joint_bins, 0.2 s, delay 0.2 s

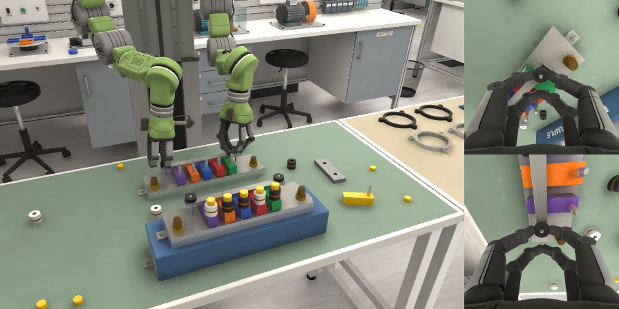R joints -27 -15 72 39 34 -123 59, 467 -44 79, 2 -15 -99, 99 15 0, 17, tips 19 -16 145, 18 17 145, -18 5 145, -18 -3 145. L joints 1 -29 55 81 50 -125 -86, 439 176 81, 12 -10 -99, 66 75 0, 17, tips 20 15 145, 18 -18 146, -18 -5 145, -18 4 145. Torso joints 768. Base. Camera 1433 -18 680, -84 16 -52, 19 98 0

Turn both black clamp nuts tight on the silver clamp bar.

128 128 128 128 128 128 128 4 128 128 128 128 128 128 128 128 128 128 128 128 129 129 128 127 131 126 119 5 128 128 128 128 128 128 128 128 128 128 128 128 128 128 128 128
